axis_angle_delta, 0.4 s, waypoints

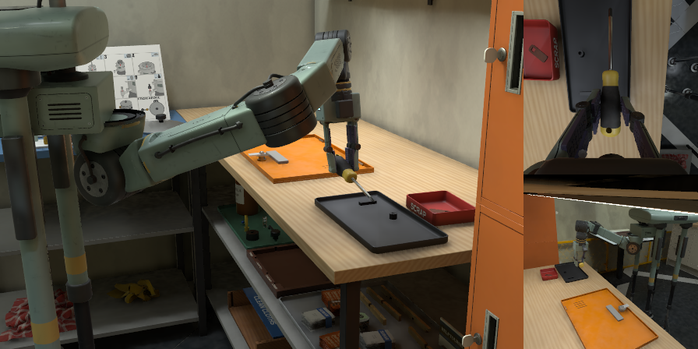R 688 133 106, 6 -14 -99, -98 -19 -3, 32. Base. Camera 408 -1175 482, 8 95 -29, 100 -9 -2

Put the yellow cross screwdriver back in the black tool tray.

position: 0.9 -4.1 -3.3; rotation: -0.96 0.08 0.26 6.8; gripper: 0.1
